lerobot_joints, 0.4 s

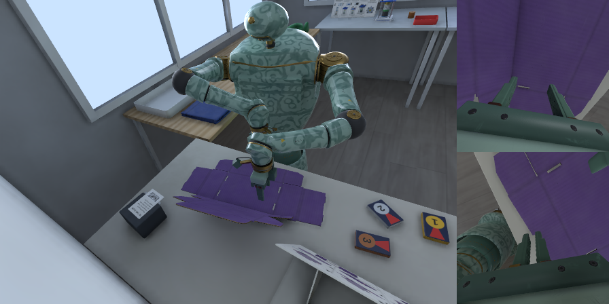R joints 120 6 -115 117 105 -69 57, 394 27 838, 12 11 -99, 95 -32 9, 11. L joints 93 19 -82 81 117 -113 6, 569 79 845, 0 0 -100, -100 4 0, 60. Torso joints 220. Base. Camera 1076 256 1508, -66 -38 -65, -37 91 -15
{"right_j1.pos": 120.2, "right_j2.pos": 6.2, "right_j3.pos": -115.0, "right_j4.pos": 116.6, "right_j5.pos": 104.6, "right_j6.pos": -69.1, "right_j7.pos": 57.4, "right_grip.pos": 10, "left_j1.pos": 92.7, "left_j2.pos": 19.3, "left_j3.pos": -81.8, "left_j4.pos": 81.2, "left_j5.pos": 116.6, "left_j6.pos": -113.5, "left_j7.pos": 6.2, "left_grip.pos": 54, "t1.pos": 220.1, "forward.pos": 0.0, "left.pos": 0.0, "turn_left.pos": 0.0}

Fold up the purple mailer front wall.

{"right_j1.pos": 118.0, "right_j2.pos": -0.1, "right_j3.pos": -114.1, "right_j4.pos": 112.0, "right_j5.pos": 112.2, "right_j6.pos": -74.1, "right_j7.pos": 43.7, "right_grip.pos": 0, "left_j1.pos": 87.0, "left_j2.pos": 17.5, "left_j3.pos": -82.3, "left_j4.pos": 78.1, "left_j5.pos": 108.5, "left_j6.pos": -108.6, "left_j7.pos": 2.5, "left_grip.pos": 54, "t1.pos": 220.0, "forward.pos": 0.0, "left.pos": -0.1, "turn_left.pos": 0.0}
